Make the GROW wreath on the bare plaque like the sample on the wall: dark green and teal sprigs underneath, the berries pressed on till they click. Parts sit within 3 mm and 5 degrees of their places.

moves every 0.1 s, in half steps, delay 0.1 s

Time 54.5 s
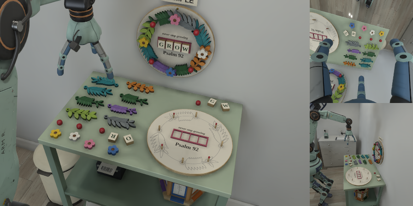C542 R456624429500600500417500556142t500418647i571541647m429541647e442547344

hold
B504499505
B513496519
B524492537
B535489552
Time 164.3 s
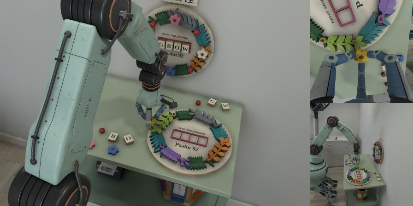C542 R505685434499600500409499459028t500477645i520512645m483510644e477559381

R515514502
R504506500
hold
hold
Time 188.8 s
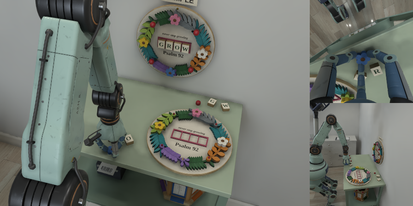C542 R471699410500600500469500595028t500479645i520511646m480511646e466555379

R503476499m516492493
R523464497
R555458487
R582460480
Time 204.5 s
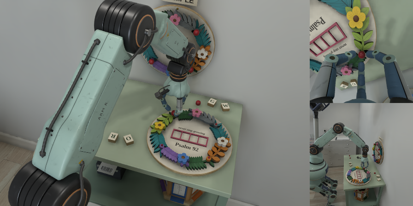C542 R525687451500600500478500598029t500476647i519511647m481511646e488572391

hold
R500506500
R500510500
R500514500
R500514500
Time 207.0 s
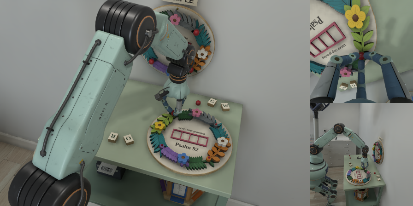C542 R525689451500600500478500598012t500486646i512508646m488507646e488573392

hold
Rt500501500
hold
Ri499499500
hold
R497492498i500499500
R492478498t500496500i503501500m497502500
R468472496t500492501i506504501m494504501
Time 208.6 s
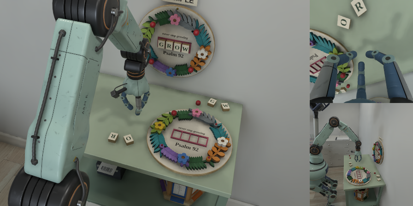C542 R487682445501600500479500598026t500479647i518510647m482510647e469559384

R385508484
R387512485
R389514486501500503500
R391518485
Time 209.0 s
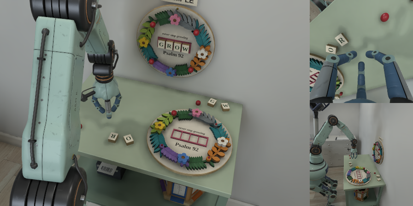C542 R462684441501600500478501598026t500479647i518510647m482510647e460556383

R398524486
R421528490
R451530493
R479522497
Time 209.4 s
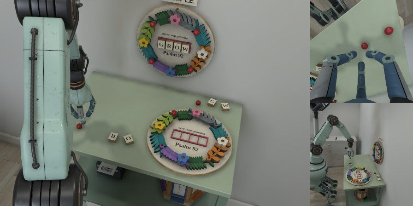C542 R440689438501600500478500598026t500479647i518510647m482510647e451558385

R494510499
hold
hold
R501514498
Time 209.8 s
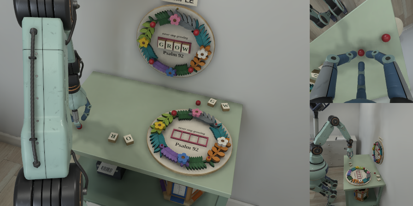C542 R437692438500600500478500598026t500479647i518510647m482510647e450559387

R501528498
R502530501
R502526501
R500516500
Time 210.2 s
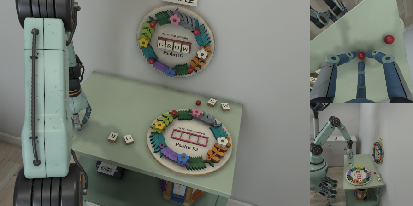C542 R437696438500600500478500598026t500479647i518510647m482510647e450562390

hold
hold
Rt500505500i496498500m505498500
hold
Rt500505500i496498500m505497500
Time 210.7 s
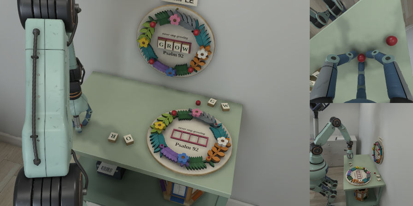C542 R437698438500600500478500598025t500479647i518510647m482510647e450563391

Rt500505500i495497500m505497500
Rt500503498i496498498m504498498
Rt500506496i492495495m508495495
Rt500509495i488493492m513493492
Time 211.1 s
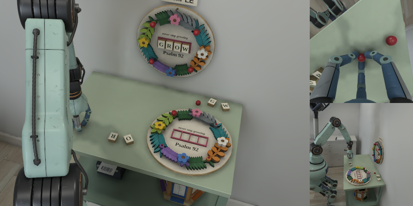C542 R437698438500600500478500598017t500484647i515509648m486508648e450563391

Ri488493493
R500496500t500509496
R503482499
R512466495
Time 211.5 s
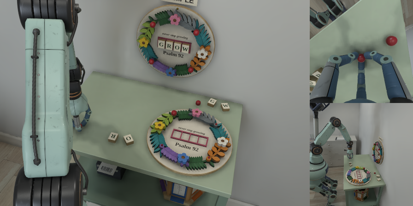C542 R437698438500600500478500598015t500484646i514508646m486508646e450563391

R544456483
R577456472
R601464467
R610474463
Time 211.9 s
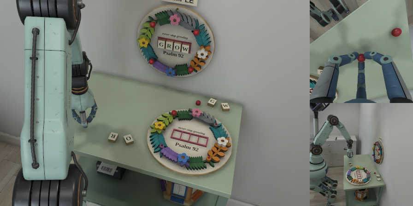C542 R447689434500600500478500598015t500484646i514508646m486508646e454556383

R611482461
R614484461
R612488460
R616492462
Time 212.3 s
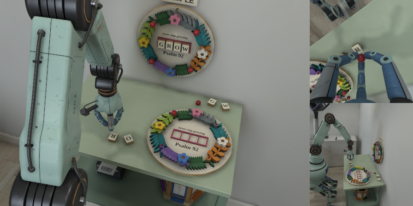C542 R471685426499600501478499598015t500484646i514508646m486508646e463552375

R616498462
R614502461
R608506462
R599512466
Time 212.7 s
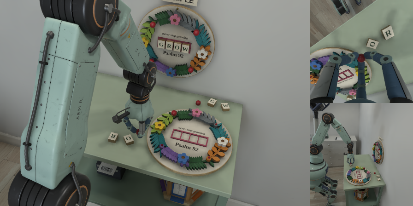C542 R496684418499600501478499598015t500484646i514508646m486508646e472551371

R570520477
R540524486
R517516494
R505506498
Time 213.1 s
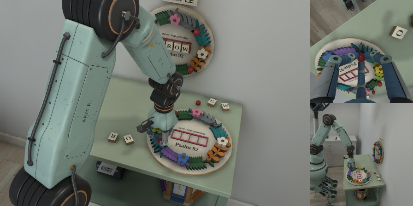C542 R512687412499600500478499598015t500484646i514508646m486508646e479554373

hold
hold
hold
hold
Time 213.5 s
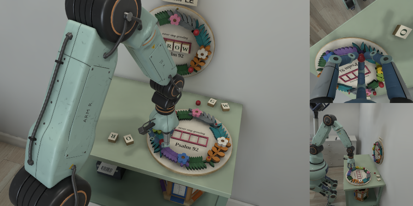C542 R513688412500600500478500598015t500484646i514508646m486508646e480555373

R500502500
R500506500
R500508500
R500508500
R500508500
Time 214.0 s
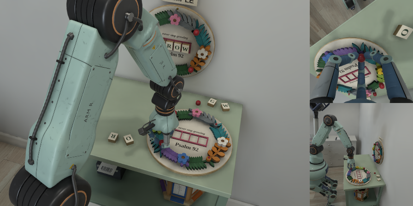C542 R513689412500600500478500598015t500484646i514508646m486508646e480555374

R500508500
hold
Ri490494495
hold
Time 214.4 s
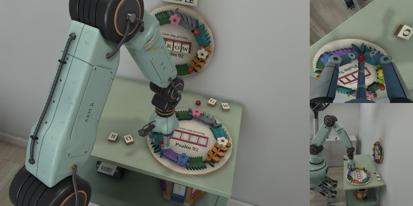C542 R513691412500600500478500598015t500484646i514508646m486508646e481556374

hold
Rt500505498i495497498m506497497
Rt500499500i499500500m500499500
Rt500498500i502501500m498501500
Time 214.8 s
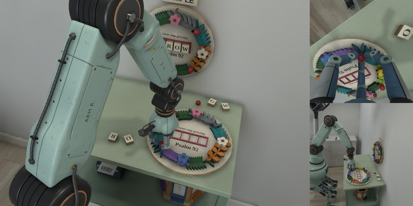C542 R513691412500600500478500598016t500484646i514508646m486508646e481556374

Rt500496500i503502500m497502500
Rt500493500i506503500m494504500
Ri506503500m494504500
Ri504502500
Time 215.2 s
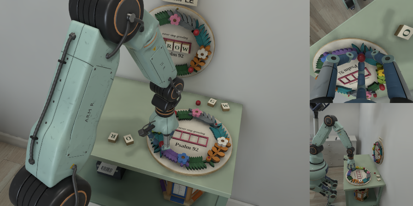C542 R513691412500600500478500598026t500478646i518510646m482510647e481556374

Rm498501500
hold
hold
R500496500
R500488500
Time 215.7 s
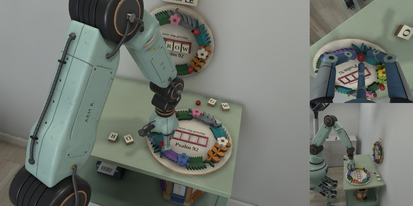C542 R513690412500600500478500598032t500476646i521512646m479512647e481556374

R500480500
R500478500
R500482500
hold
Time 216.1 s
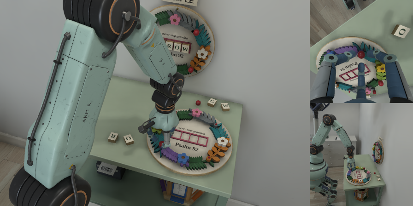C542 R513686412500600500479500598032t500476646i521512646m479512647e479554372

hold
hold
Rt500504500i496498500m504498500
hold
Rt500504500m504498500
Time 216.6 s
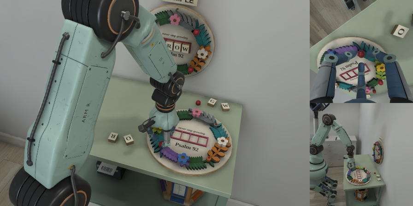C542 R513686412500600500478500598029t500477646i520511646m480512647e479554372

Rt500504500i496498500m504497500
Rt500504500i496498500m504497500
Rt500504500i496498500m504497500
Rt500504500i496498500m505498500
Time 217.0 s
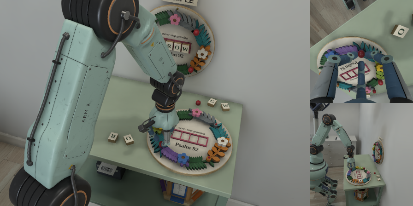C542 R513686412500600500478500598019t500482646i515509646m485509647e479554372

Rt500504500i496498500m505498500
Rt500504500i496498500m505498500
Rt500504500i496497500m505497500
Rt500504500i496497500m505497500
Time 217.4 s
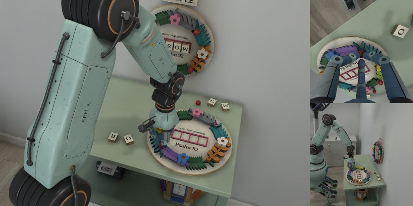C542 R513686412500600500478500598009t500487646i511507647m490506647e479554372

Rt500504500i496497500m505497500
Rt500504500i495497500m505497500
Rt500504500i495498500
Rt500505500m503498499
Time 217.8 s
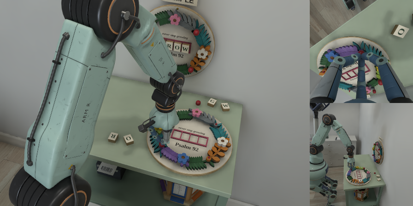C542 R513686412500600500478500598001t500491647i508504647m494504648e479554372

Rt500504498i494497497m506496496
R500504500t500505498i493496496m507496496
R500508500i493496496
R500512500t500505498i493496496m509495496
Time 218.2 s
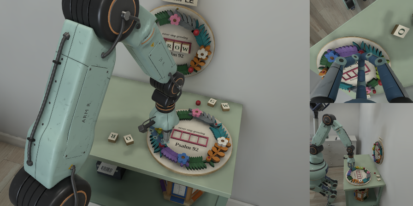C542 R513686412500600500478500598000t500492647i507504648m494503648e479554372

R500516500
R499522497t500507496i490495494m512494494
R499526497m511494494
R499530497
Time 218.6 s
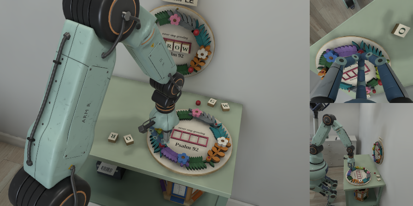C542 R513687413500600501478499598000t500492647i508503647m494502648e480554372

R499534497497500501500
R498536495
hold
hold
R499524497t500505497i491497496m509496495
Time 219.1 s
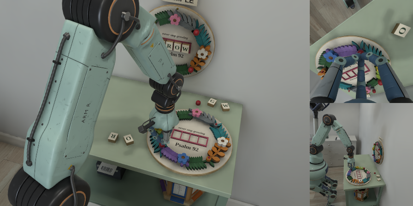C542 R513687413501600501478499598000t500492647i508502647m494502647e480554373

R499514497t500497499i499502499m500501498
R499506497t500488500i509507500m489507500
R499500497t500486500i512509500m486509500
R500496500i512508500m486509500
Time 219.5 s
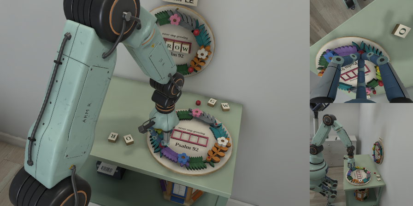C542 R513687412500600500478500598008t500486646i510505646m490505646e479554373

Rt500494500m492505500
Ri503502500m497502500
hold
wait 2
R500504500
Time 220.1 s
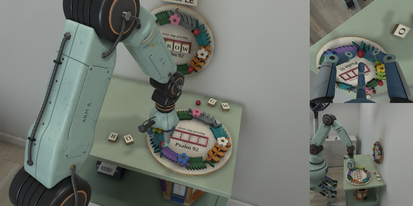C542 R513687412500600500478500598030t500477646i520512646m480512646e479554372

R500510500
R500514500
R500514500
R500512500
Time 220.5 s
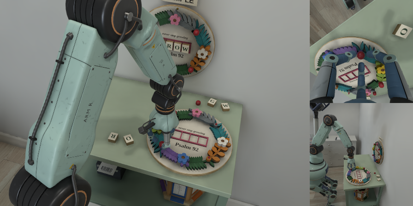C542 R513689412500600500478500598030t500477646i520512646m480512646e480555373

R500510500
hold
hold
hold
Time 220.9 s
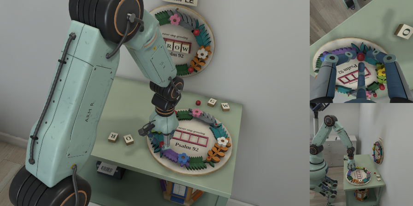C542 R513690413500600500478500598030t500477646i520512646m480512646e481556375

Rt500512500i491494500m510494500
hold
Rt500508500i493496500m507496500
Rt500500498i500500498m500500498
Ri500500498
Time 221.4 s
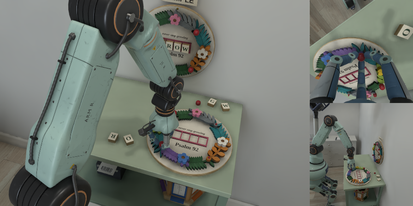C542 R513690412500600500478500598017t500483648i515508647m486508648e481556374

hold
Rt500503499i498499500m502499500
Ri498499500m502499500
R500498500
R500496500
R500492500
